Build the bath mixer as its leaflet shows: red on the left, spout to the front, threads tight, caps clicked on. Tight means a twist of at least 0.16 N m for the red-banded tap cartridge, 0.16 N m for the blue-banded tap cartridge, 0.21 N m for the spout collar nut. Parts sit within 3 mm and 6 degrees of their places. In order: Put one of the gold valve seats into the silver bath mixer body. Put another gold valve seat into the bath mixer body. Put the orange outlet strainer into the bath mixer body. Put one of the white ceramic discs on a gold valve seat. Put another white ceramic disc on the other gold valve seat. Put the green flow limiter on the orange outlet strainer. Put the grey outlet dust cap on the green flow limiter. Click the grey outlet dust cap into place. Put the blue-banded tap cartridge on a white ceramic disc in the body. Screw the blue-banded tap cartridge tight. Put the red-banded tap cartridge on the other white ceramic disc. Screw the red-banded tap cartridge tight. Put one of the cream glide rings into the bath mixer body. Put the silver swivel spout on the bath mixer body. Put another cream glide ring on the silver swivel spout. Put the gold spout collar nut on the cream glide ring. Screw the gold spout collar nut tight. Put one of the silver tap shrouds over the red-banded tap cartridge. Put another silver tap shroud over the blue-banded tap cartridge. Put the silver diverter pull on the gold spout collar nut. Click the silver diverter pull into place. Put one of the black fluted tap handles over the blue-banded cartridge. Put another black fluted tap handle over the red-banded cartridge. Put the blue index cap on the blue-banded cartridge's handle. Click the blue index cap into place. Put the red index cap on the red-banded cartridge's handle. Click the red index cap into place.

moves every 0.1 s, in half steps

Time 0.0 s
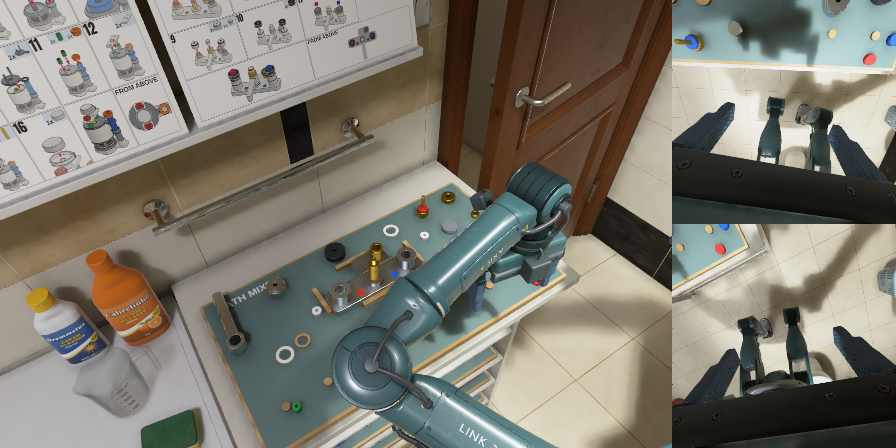C546 R627641367500600499595500533110e700600367 L554663359500600499594500533110e499626312

hold
R500494500 L500496500
R500482500e500482500 L500482500e500482500
R500466500e500464500 L500466500e500464500
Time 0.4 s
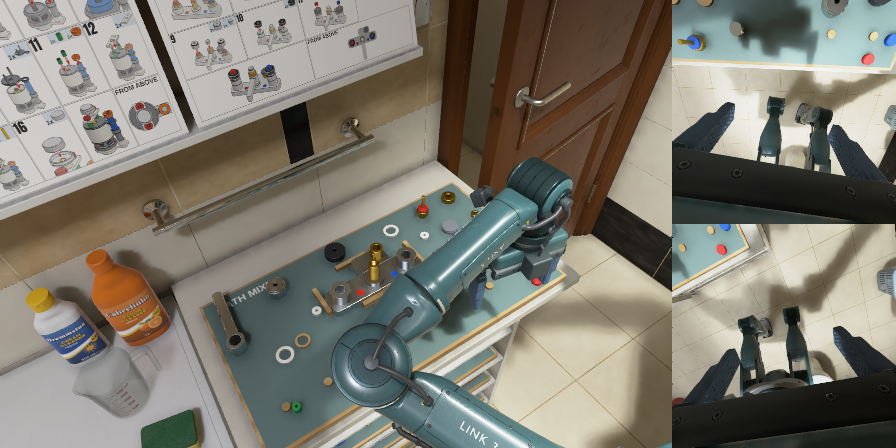C546 R627638367500600499595500533110e700599367 L554660359500600499594500533110e499625312

R500454500e500456500 L500452500e500454500
R500450500e499456498 L500450500e501456502
R500454500e499458498 L500454500e501458502
R500458500e500460500 L500458500e500460500
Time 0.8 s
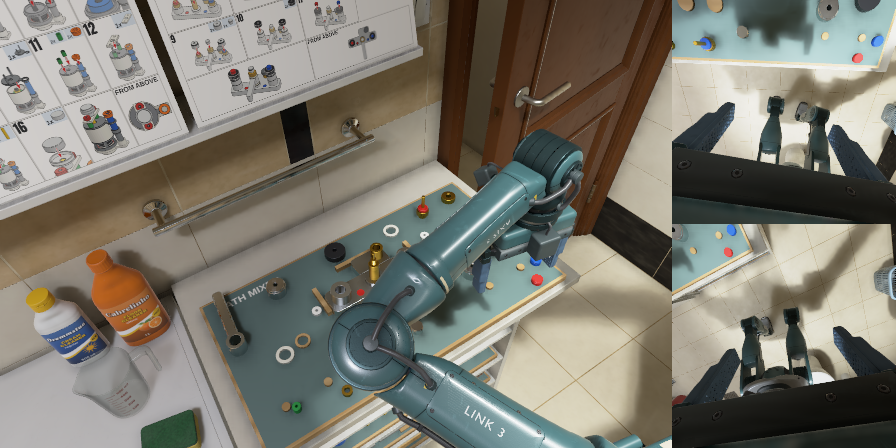C546 R627628367500600499595500533110e700589366 L554650359500600499594500533110e499615312

R500462500e500462500 L500462500e500460500
R500466500e501462502 L500466500e500462500
R500476500e502464503 L500474500e497466499
R500490500
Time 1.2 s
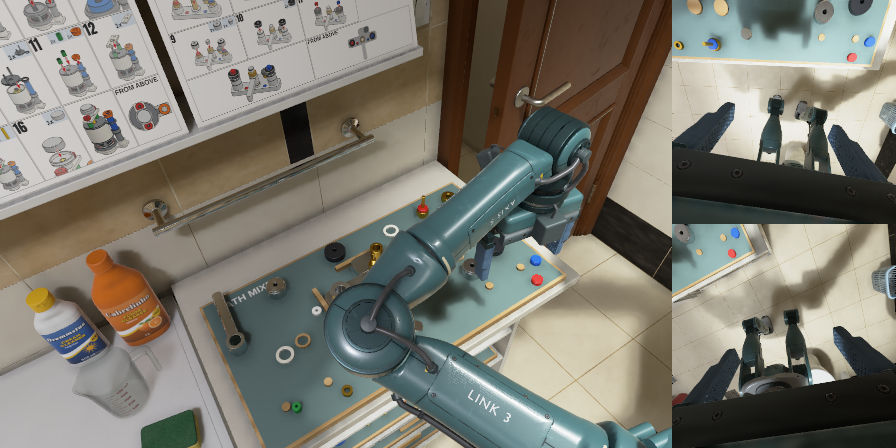C546 R627621367500600499595500533110e700581367 L554643359500600499594500533110e499607312

hold
hold
hold
hold
R500498500
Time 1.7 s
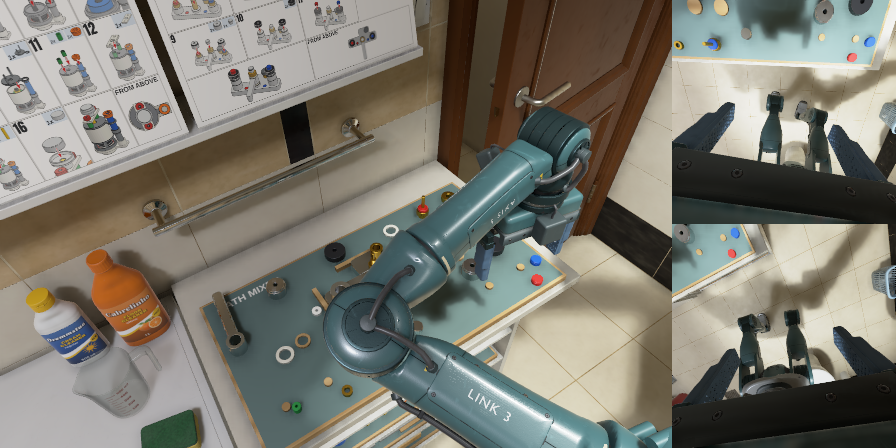C546 R627622367500600499595500533110e700580367 L554643359500600499594500533110e499606312

B503503502
B508509505
B514515509
B519520512
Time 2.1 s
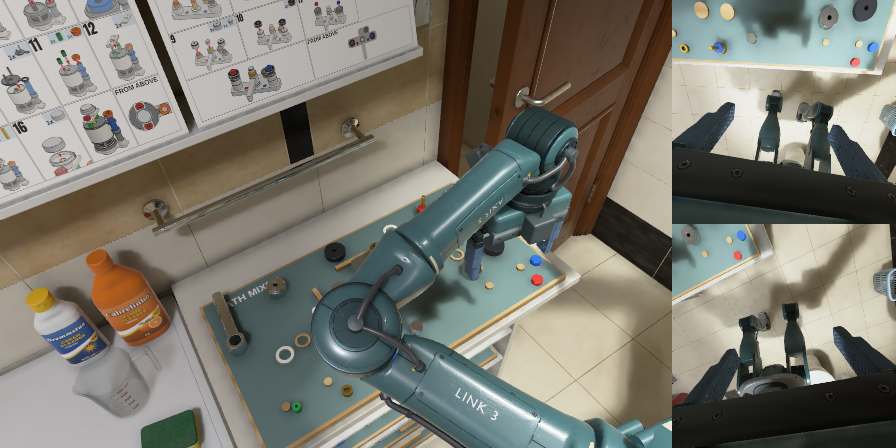C546 R621621369500600499594501534110e694580370 L549643360500600499594500535110e494606312

B524525514
B528529516
B530532519
B532535520
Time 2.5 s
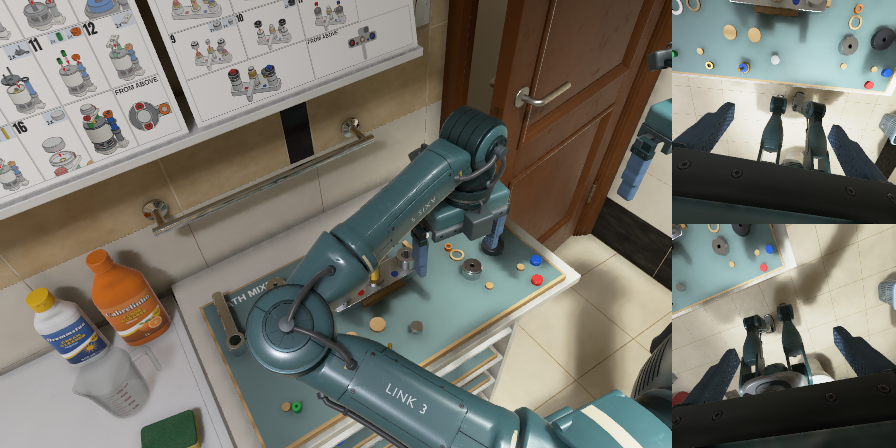C546 R601621376500600499592500539110e674580380 L530643363500600499592500539110e477606312

B533536521
B533536521
B533535520
B531534519
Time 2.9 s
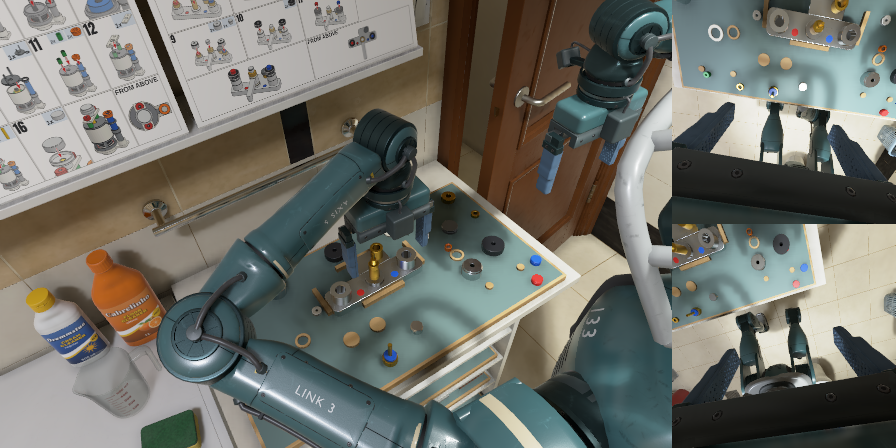C546 R575621382500600499590500544110e648580392 L504643365500600499589500545110e455606312

B529531518
B525527516
B522523514
B517518511
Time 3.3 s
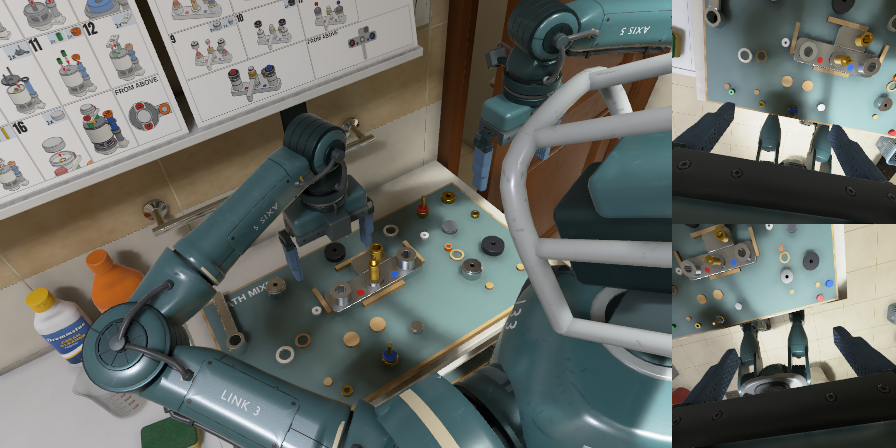C546 R554621387500600499587500549110e626580400 L484643366500600499587500549110e438606310

B512513507
B506507504
hold
hold
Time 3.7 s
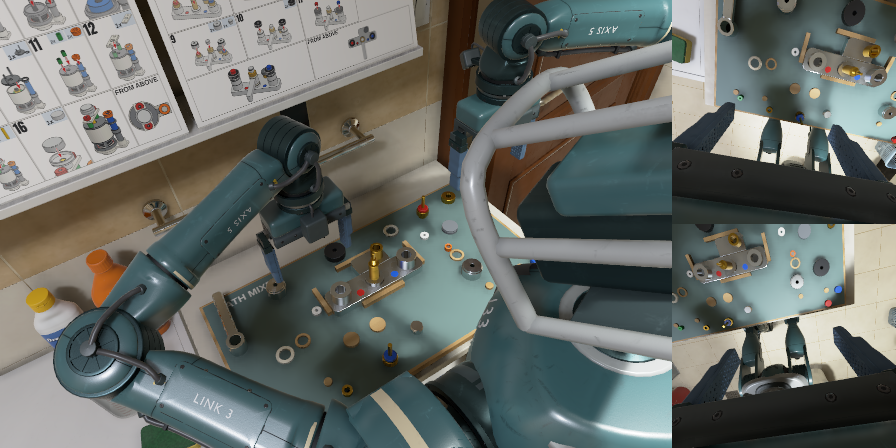C546 R548621388500600499587500550110e620580402 L479643366500600499586500551110e433606309

hold
hold
hold
R505514516500502500460 L505514485500498500460
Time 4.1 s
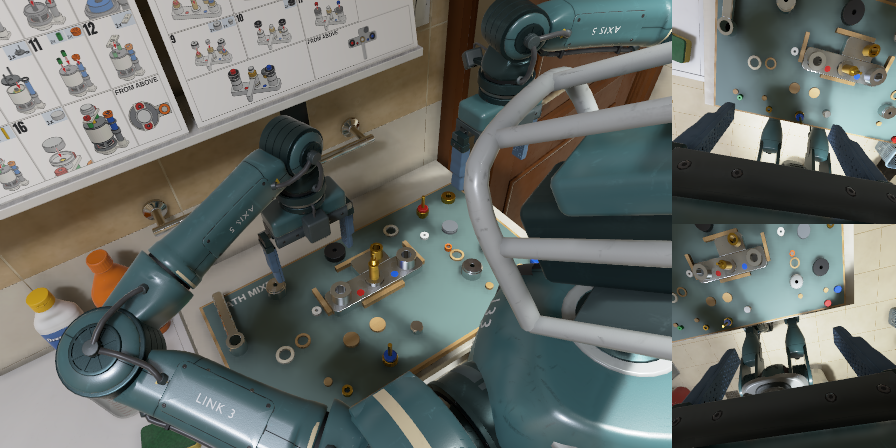C546 R548621388500600499587500550110e620580402 L479643366500600499586500551110e434606309

R510530534500504500460 L510530470500494500460
R515554550500506500460 L511554465500492500460
R518576558500508500460 L510576463500490500460
R518586562500508500460e528546515 L510586463500488500460
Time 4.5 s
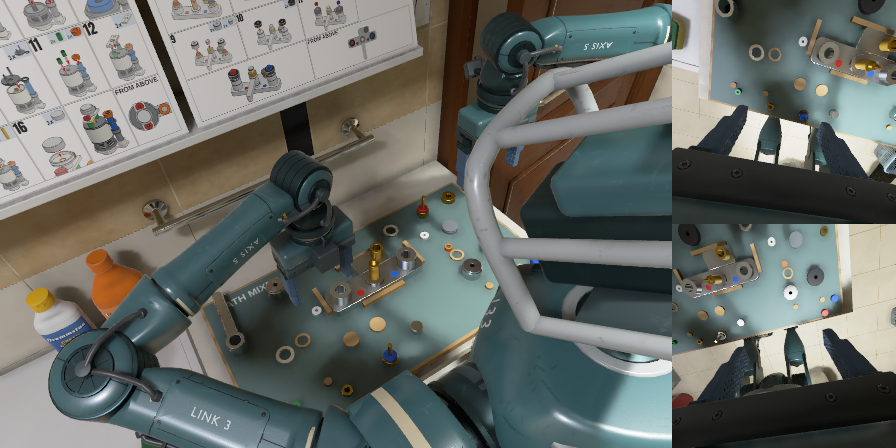C546 R551633398500600499589500546083e625588405 L481654358500600499583500555078e431612304

R517588565500508500460e526542512 L511588465500488500460
R518588562500508500460 L509588466500488500465
R518588562500508500500 L509588466498488501500
R518588562501508502500 L510588468498490501500e493532485
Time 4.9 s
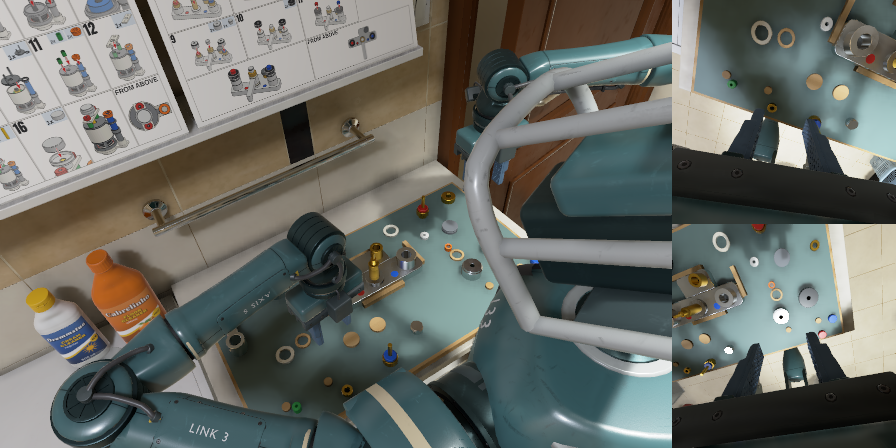C546 R555652411500600499591500540047e629598408 L484674351500600499578501563042e429620300

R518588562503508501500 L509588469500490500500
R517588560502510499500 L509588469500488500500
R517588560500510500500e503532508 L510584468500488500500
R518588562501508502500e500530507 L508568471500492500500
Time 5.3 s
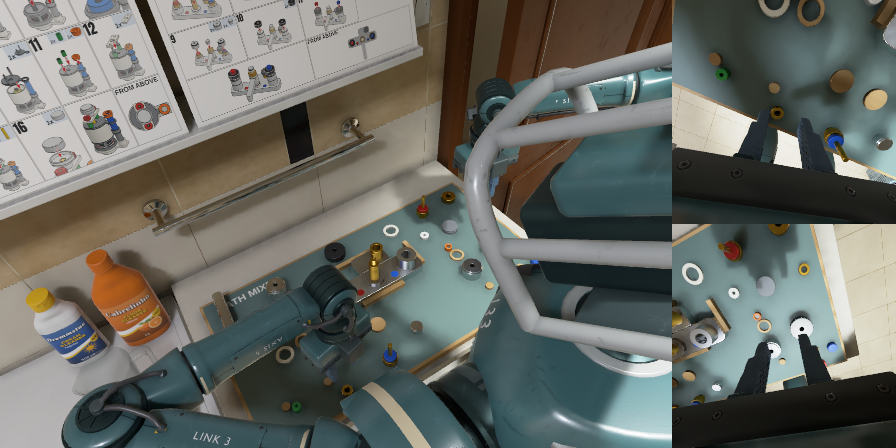C546 R559672425500600499594500534034e631607410 L486693343500600499572501569034e428629297

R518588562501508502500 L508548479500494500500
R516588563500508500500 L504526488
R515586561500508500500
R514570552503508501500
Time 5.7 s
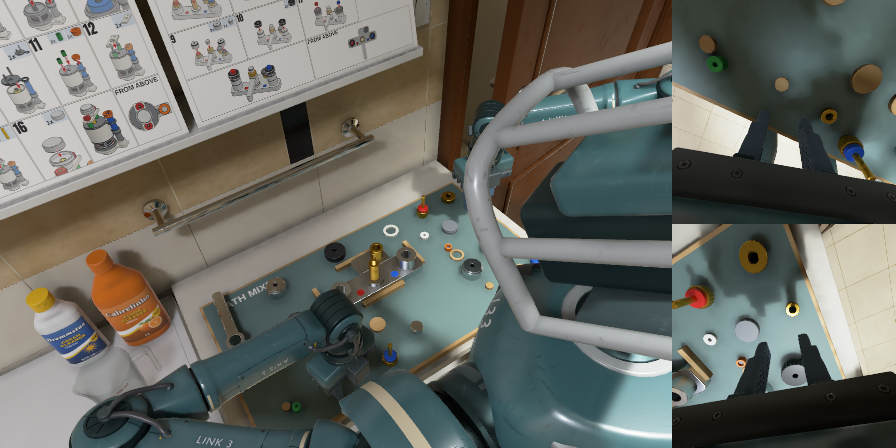C546 R563692439500600498596501528034e629615412 L487700340500600499570501571034e428632296

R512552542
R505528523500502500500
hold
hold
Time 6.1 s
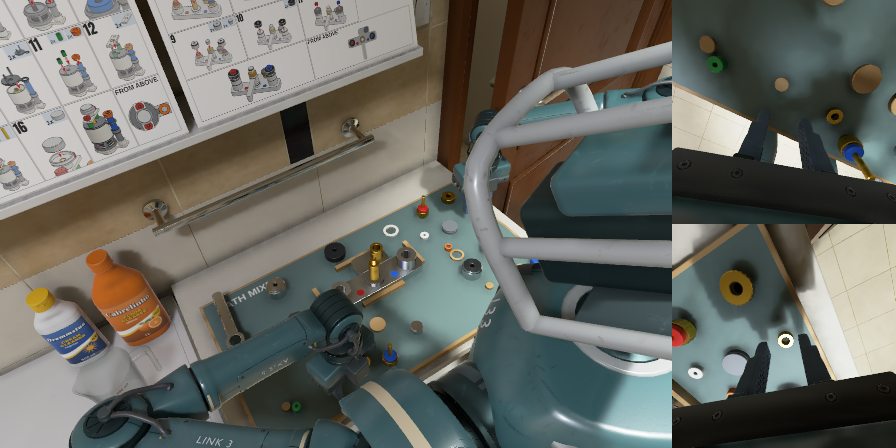C546 R564699444500600499597500526034e627619413 L487700340500600499570501571034e428632296

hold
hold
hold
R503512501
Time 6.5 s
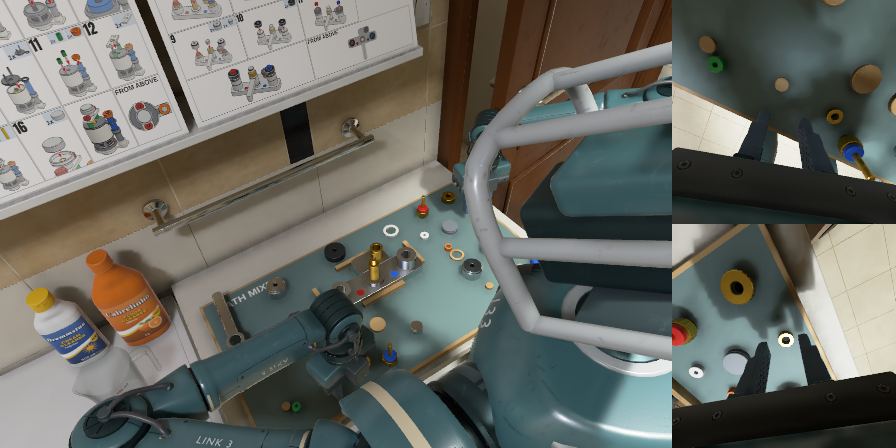C546 R564699444500600499597500526034e627618413 L487700340500600499570501571034e428632296

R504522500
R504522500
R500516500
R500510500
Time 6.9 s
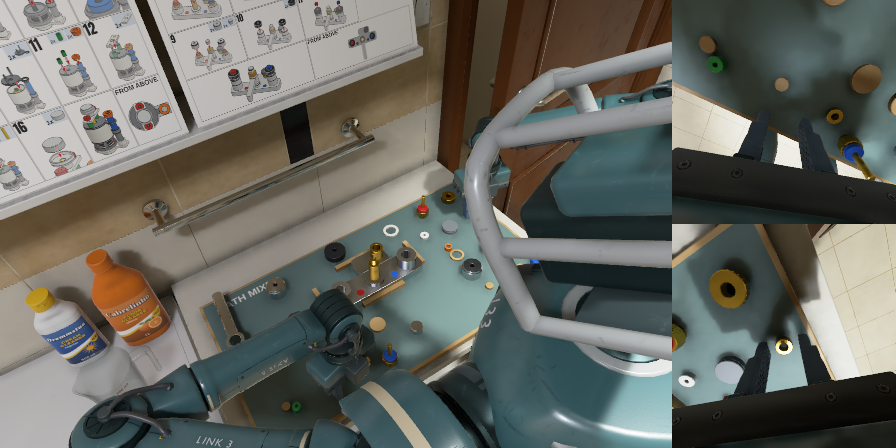C546 R565703444500600499597500526034e627620414 L487700340500600499570501571034e428632296

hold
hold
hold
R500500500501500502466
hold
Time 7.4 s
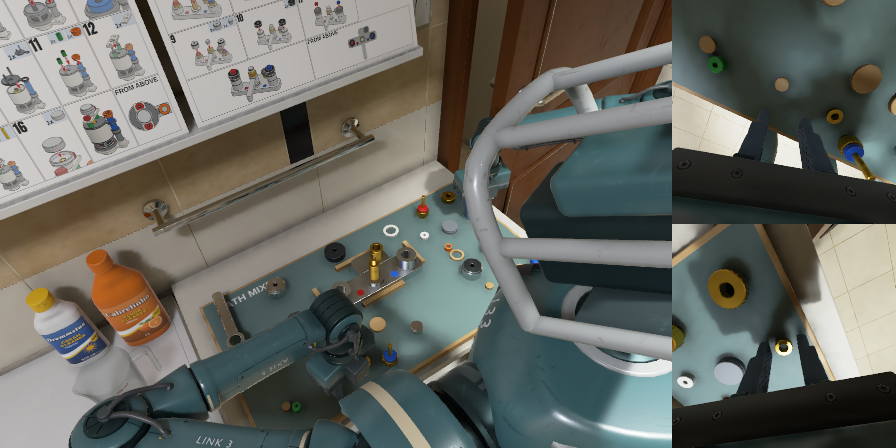C546 R565704444499600499597501526026e627621413 L487700340500600499570501571034e428632296

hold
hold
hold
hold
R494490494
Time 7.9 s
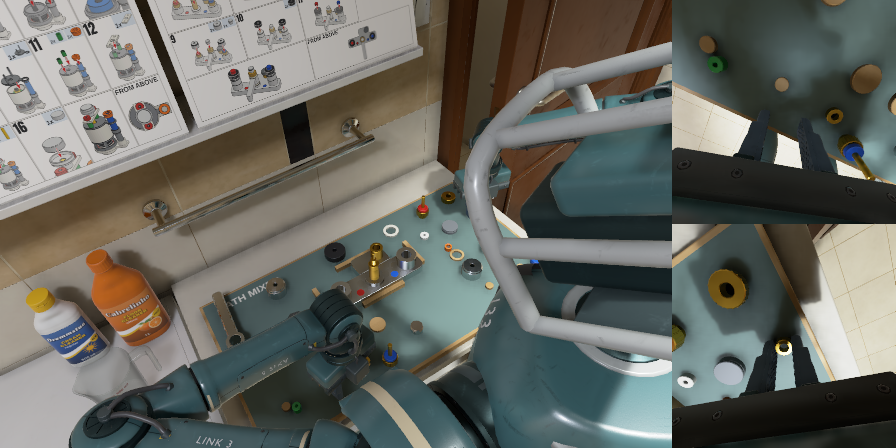C546 R565704444499600499597501526018e627621413 L487700340500600499570501571034e428632296

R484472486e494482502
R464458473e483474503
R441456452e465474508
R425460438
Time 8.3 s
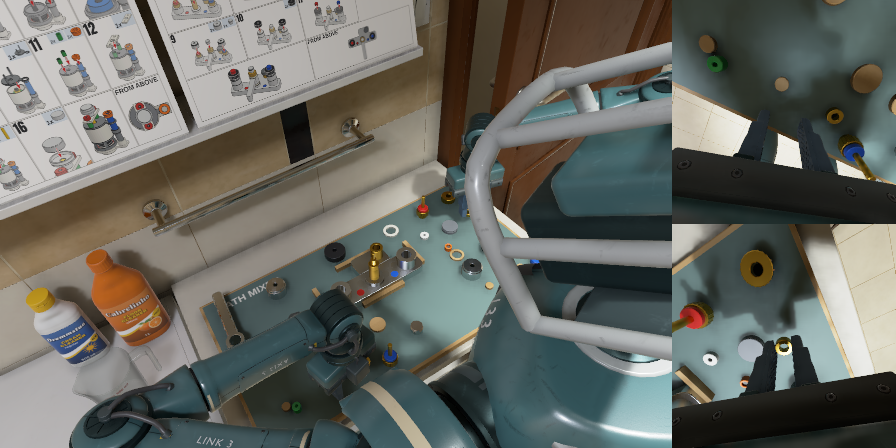C546 R557696438499600500597501526018e623616414 L487700340500600498570501571034e428632296

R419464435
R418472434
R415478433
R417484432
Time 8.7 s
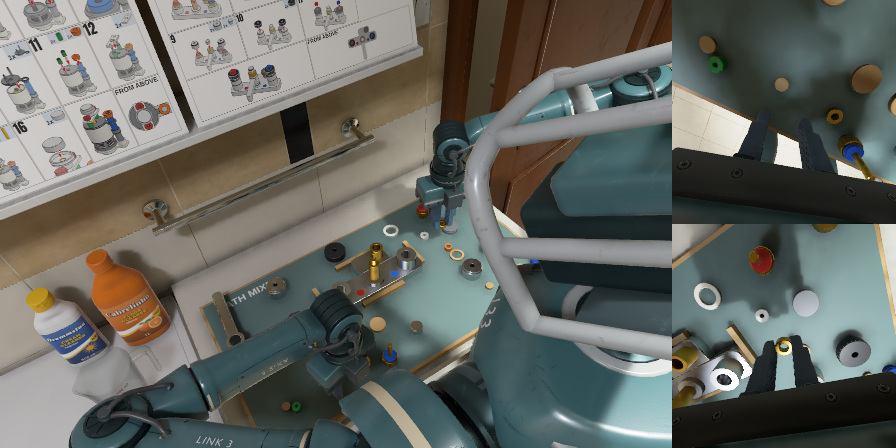C546 R539690424500600500597500526018e610613416 L487700340500600498570501571034e428632296

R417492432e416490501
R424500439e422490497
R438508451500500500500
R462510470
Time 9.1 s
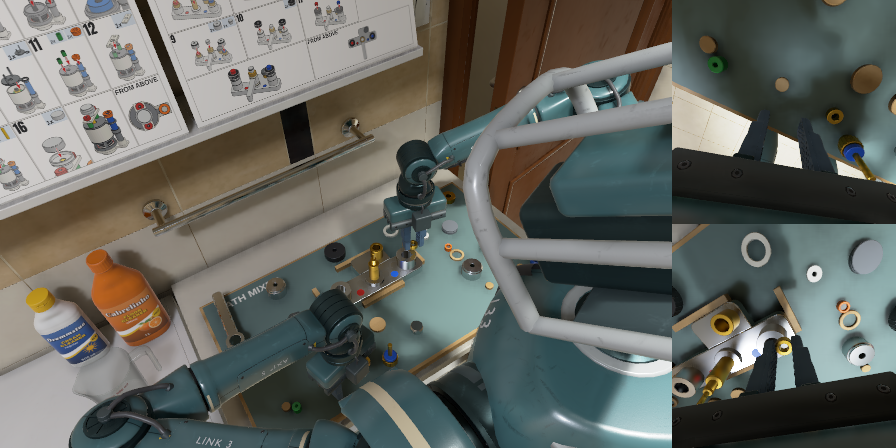C546 R523689410500600500597500526018e594611416 L487700340500600498570501571034e428632296

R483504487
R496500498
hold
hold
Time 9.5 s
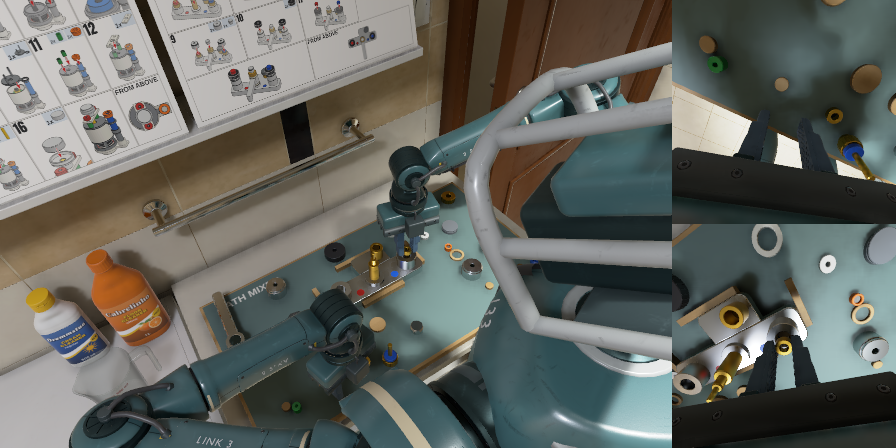C546 R521690409500600500597500526018e591612415 L487700340500600499570501571034e428632296

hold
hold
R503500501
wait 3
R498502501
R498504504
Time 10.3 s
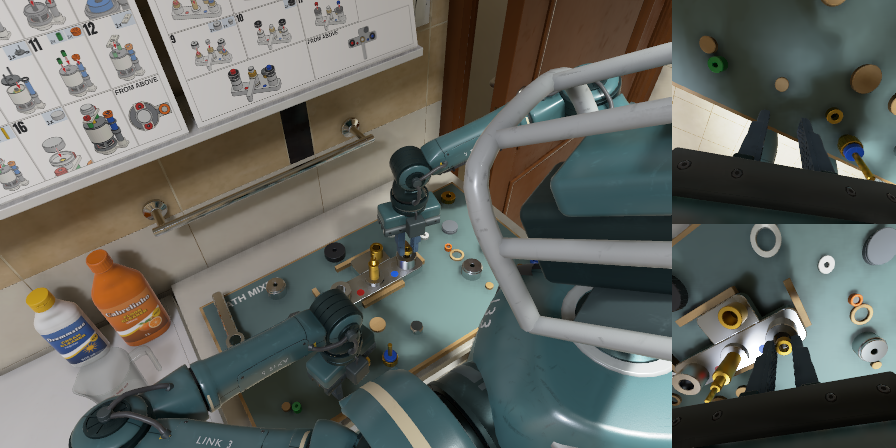C546 R521690409500600500597500526018e592612415 L487700340500600499570501571034e428632296

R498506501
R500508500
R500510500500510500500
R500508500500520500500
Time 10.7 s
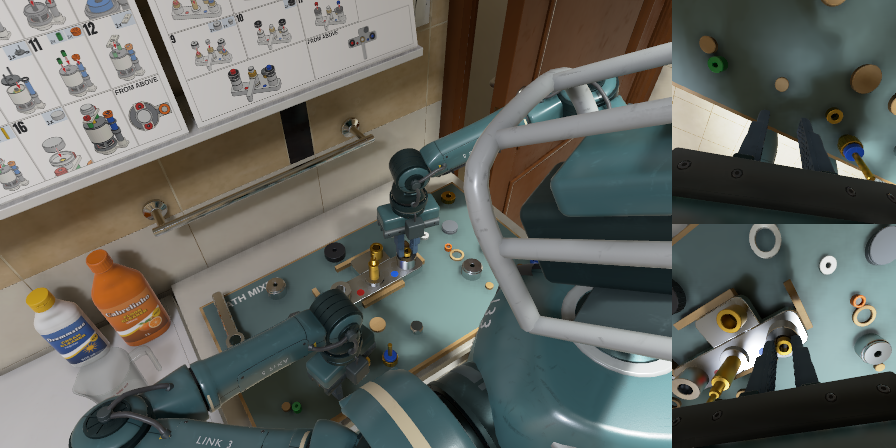C546 R521692409500600500597500523018e591613415 L487700340500600499570501571034e428632296

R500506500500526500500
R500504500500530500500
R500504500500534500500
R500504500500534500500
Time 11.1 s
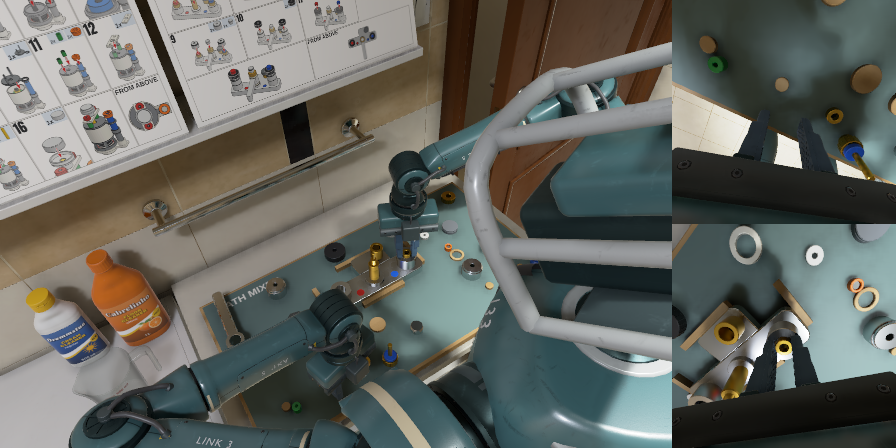C546 R521693409500600500600500500018e591613415 L487700340500600499570501571034e428632296

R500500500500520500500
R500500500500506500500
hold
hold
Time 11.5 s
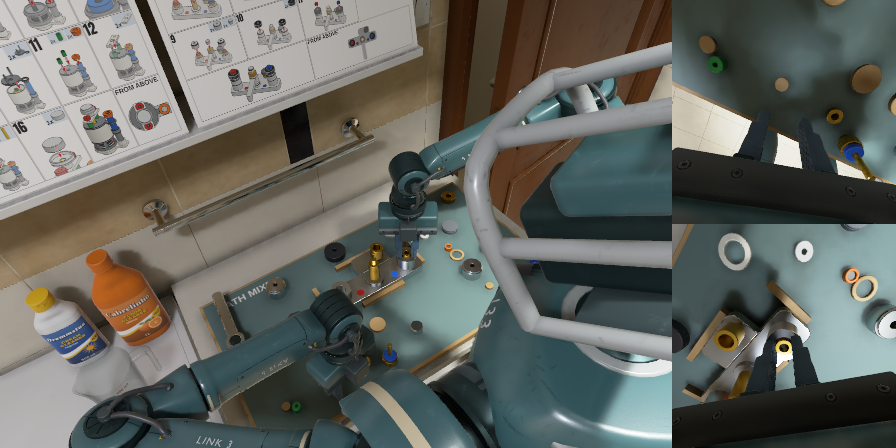C546 R521693409500600500600500491018e591613415 L487700340500600499570501571034e428632296

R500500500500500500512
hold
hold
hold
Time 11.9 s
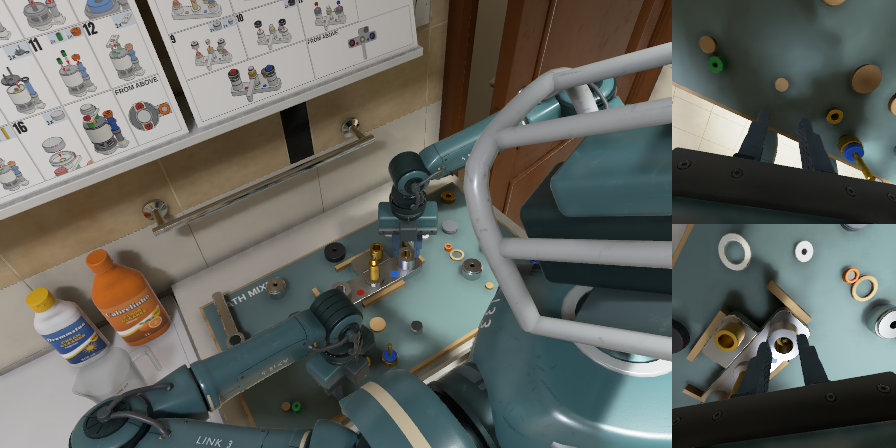C546 R521693409500600500600500491030e591613415 L487700340500600499570501571034e428632296

R504492502500492500500 L504500507
R509476504500480500500 L513500520
R527476513500466500500 L522500535
R557494526499450498500 L531500549
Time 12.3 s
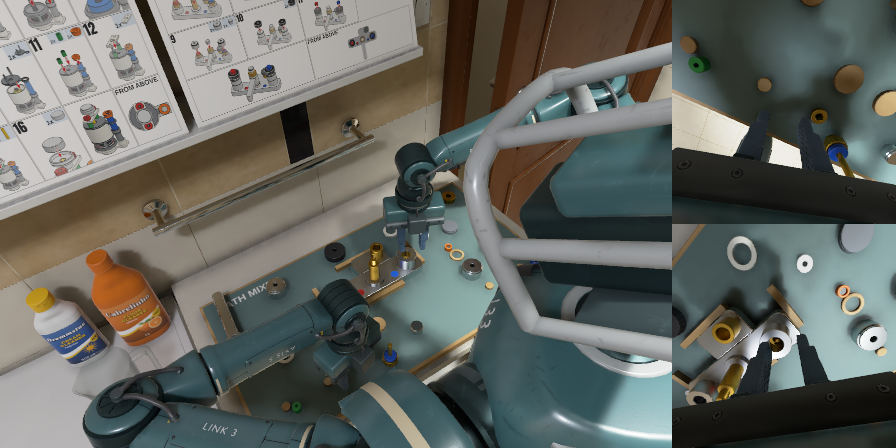C546 R525689411500600500599500511030e594611416 L490700346500600498570501571034e430633302

R577514536499442498500 L533500552501500497500
R586532538500440500500e577512501 L527500542
R577538532500446500500 L516500525
R558536525500458500500 L506500510
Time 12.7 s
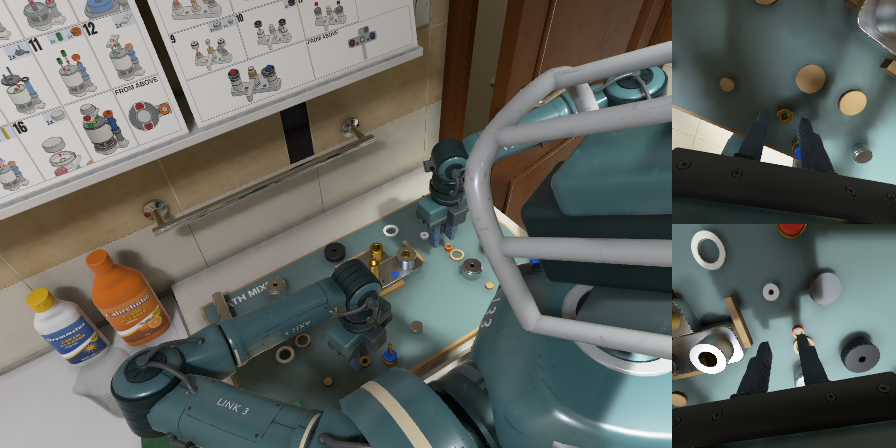C546 R542696419500600499587500550030e610614416 L495700354501600499570501571034e433634312

R537528517500472500500
R514512508 L500500500
R503502501
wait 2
R500500500
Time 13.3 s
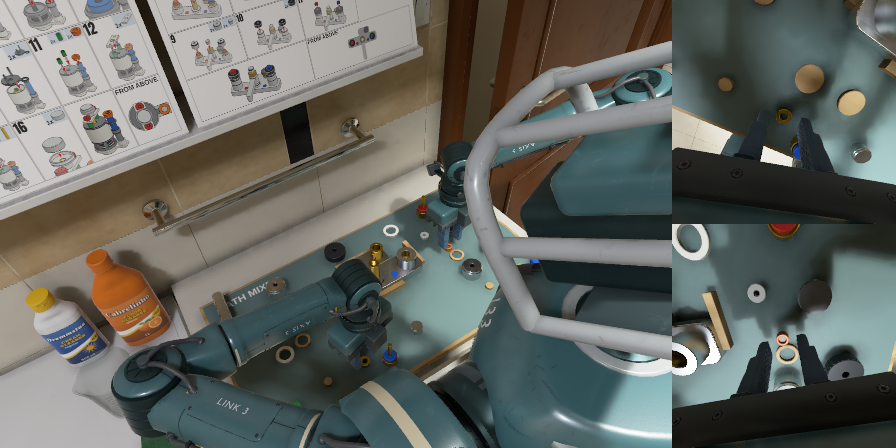C546 R546698420500600499582500557030e615616416 L495700354501600499570500571034e433634312

L500502500
L500510500
L500520500
L500522500
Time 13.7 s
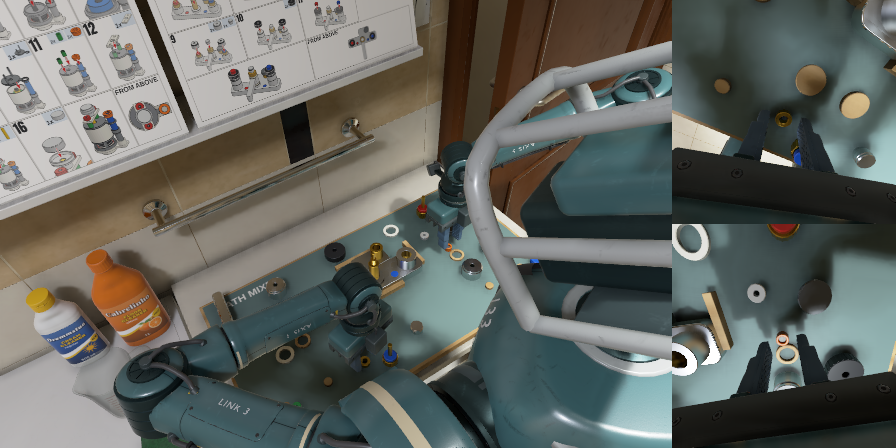C546 R546698420500600499582500557030e615616416 L495703354501600499570500571034e434635312

L498518501501500502500
hold
hold
hold
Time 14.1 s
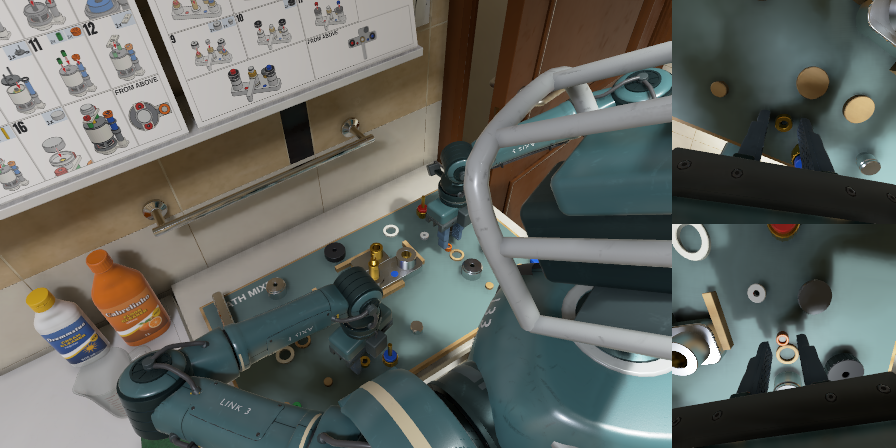C546 R545698420500600499582500557030e615616416 L495705354500600499570501571034e434637312

L500500500500500500466
hold
hold
hold
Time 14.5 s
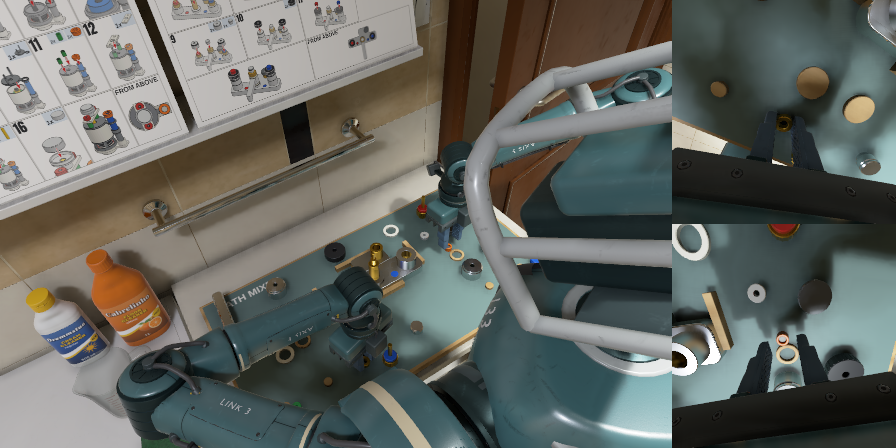C546 R545698420500600499582500557030e615616416 L495705354500600499570501571019e434637312

hold
hold
R500506500 L500490504
R497516499 L498474511
R497522499 L491462531
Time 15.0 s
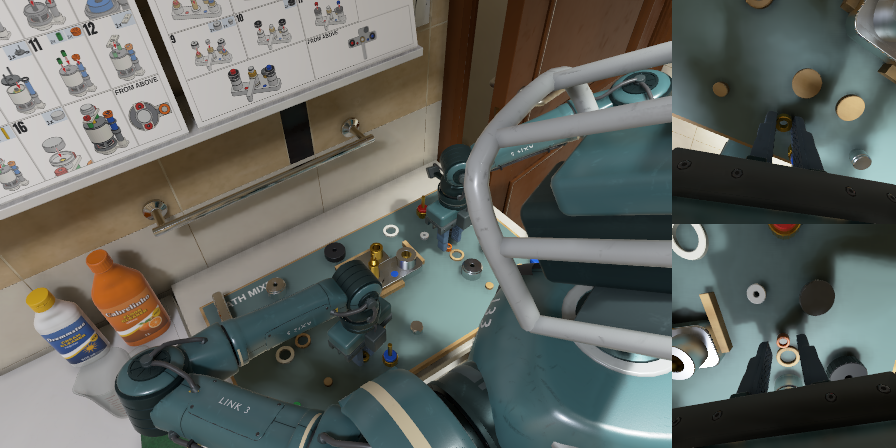C546 R545701420500600499582500557030e614617416 L494701356500600499570501571019e434635313

R498522501 L485458555
R498514501 L480458574
R500506500 L476464582
L475472584
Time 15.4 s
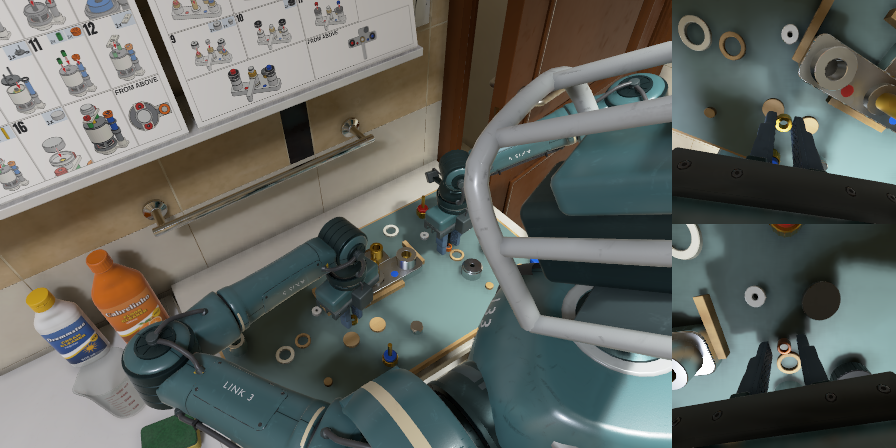C546 R545703420500600500582500557030e613618416 L490693372500600499570501571019e436631319

L475480587
L478490578
L484498560
L489502538
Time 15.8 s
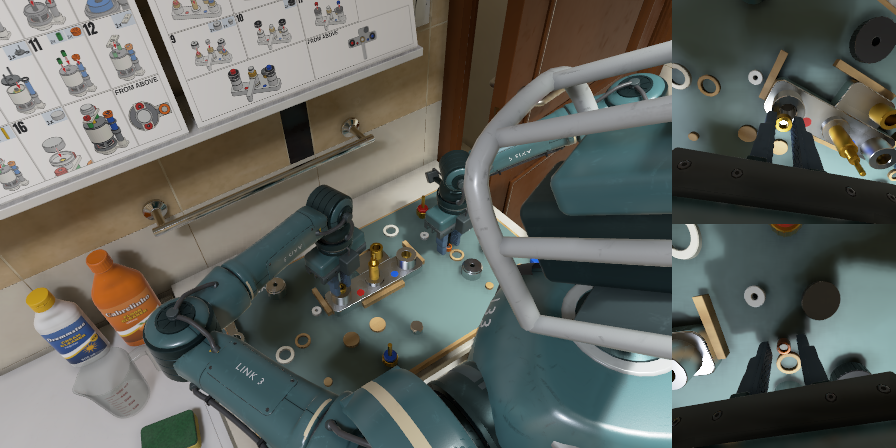C546 R545703420500600500582500557030e613618416 L485691387500600499570501571019e441629327

hold
L499502503
hold
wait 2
L500504500
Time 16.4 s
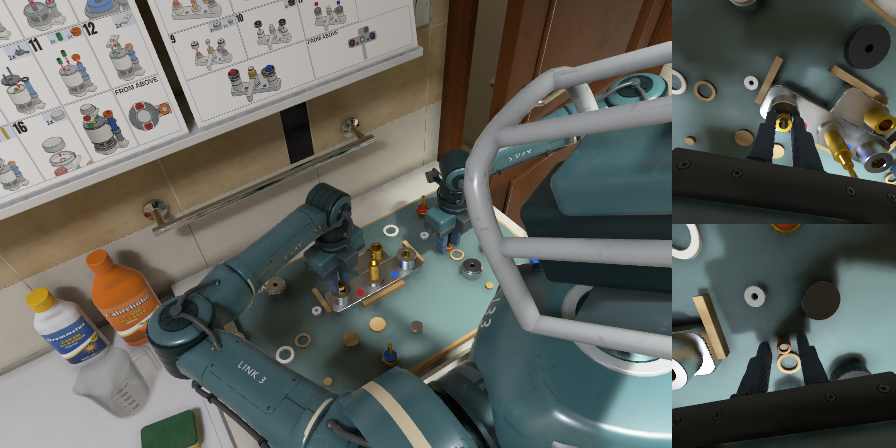C546 R545703420500600500582500557030e613618416 L485691388500600499570501571019e442630328

L500510500500498500500
L500512500500490500500
L500510500500482500500
L500506500500474500500e502498503
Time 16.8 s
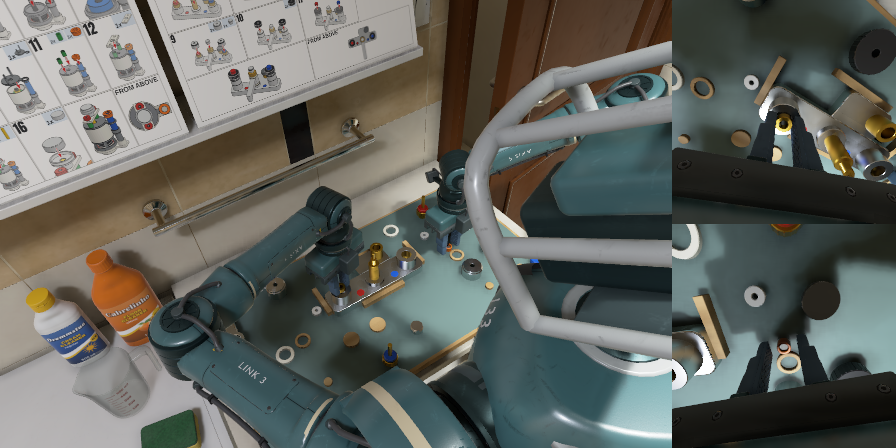C546 R545703420500600500582500557030e613618416 L485693388500600499565501576019e442631328

L500504500500468500500
L500502500500466500500
L500502500500468500500
L500500500500480500500
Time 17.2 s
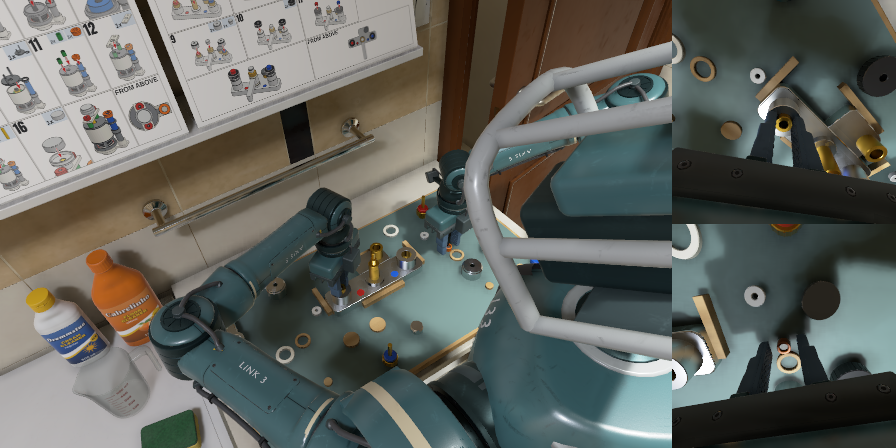C546 R545703420500600500582500557030e613618416 L485694388500600499545501590019e442631328

hold
hold
R500500500500500500470 L500500500500500500515
hold
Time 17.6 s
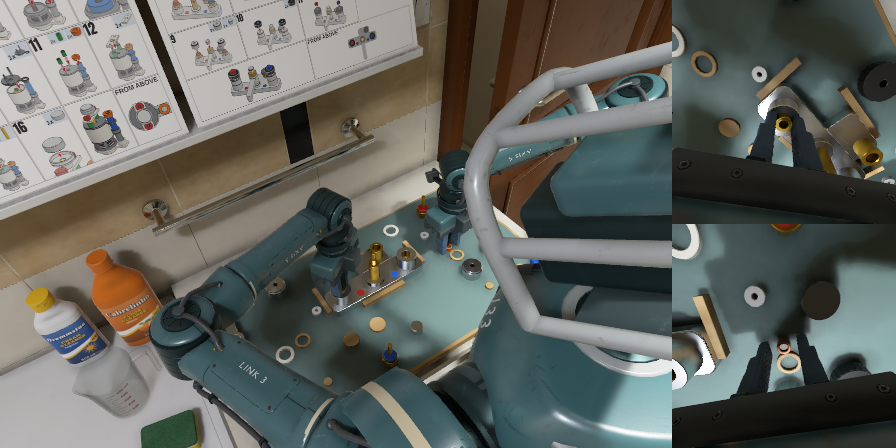C546 R545703420500600500582500557028e613618416 L485694388500600499542501591023e442631328

hold
hold
hold
hold
R498498501 L500496500
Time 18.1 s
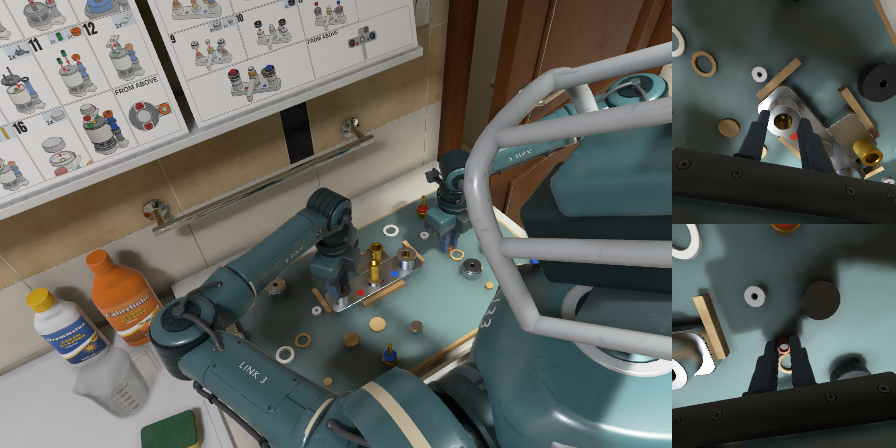C546 R545703420500600500582500557014e613618416 L485694388500600499542501591034e442631328

R494480499500504500500 L498480497500498500500
R485462498502510499500 L488464489500494500500
R456456495502516499500 L463462471500492500500
R426456492500522500500e433476502 L439470456500490500500
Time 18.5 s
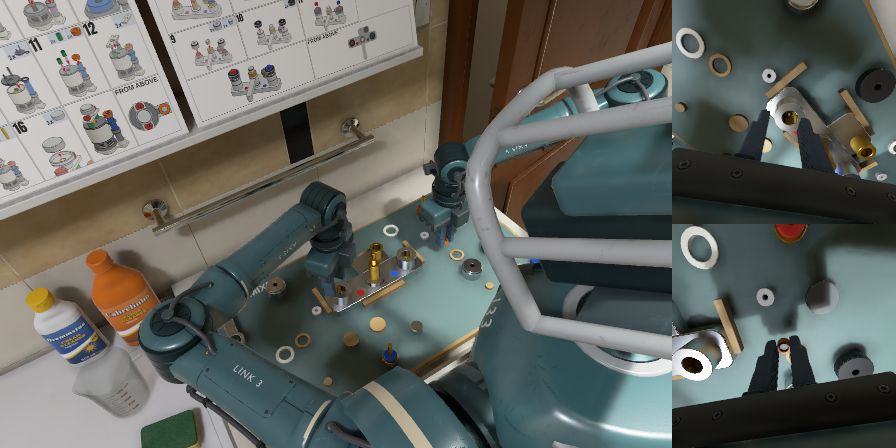C546 R541697420500600500586500551014e610616416 L481688385499600499538501592034e439628324

R407462488499522498500 L440484453500490500500
R400470488500522500500 L452494462500494500500
R400482488501522502500 L474498481
R403488488501522502500
